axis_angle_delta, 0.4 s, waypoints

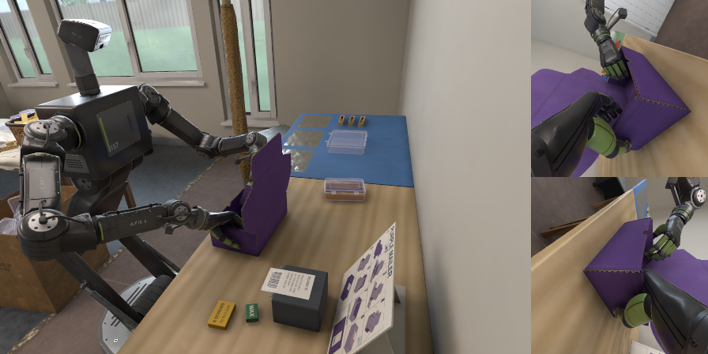R 532 -116 30, 63 -5 -77, 9 100 1, 5, tips 10 36 123, 20 55 124, 5 56 124, -13 56 121, -27 57 109. L 559 105 69, 51 -22 -83, 5 97 -23, 50, tips 15 -17 124, 21 -82 125, 4 -81 125, -12 -78 122, -28 -80 109. Base. Camera 904 -820 658, -31 83 -46, 95 31 -8

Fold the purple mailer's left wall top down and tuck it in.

right position: 0.0 -0.2 -0.8; rotation: 0.05 -0.78 0.63 0.7; gripper: 0.0; thumb: 0.4 1.6 -0.6; index: 0.0 -0.5 -0.2; middle: 0.0 -0.2 -0.1; ring: 0.1 -0.3 -0.1; little: -0.1 -0.1 0.0
left position: 0.0 0.4 -1.1; rotation: 0.94 -0.34 0.01 6.5; gripper: 3.8; thumb: 0.0 -0.6 0.0; index: 0.0 0.8 0.0; middle: 0.0 0.5 0.0; ring: 0.0 0.5 0.0; little: 0.0 0.5 0.0
base: 0.0 0.0 0.0
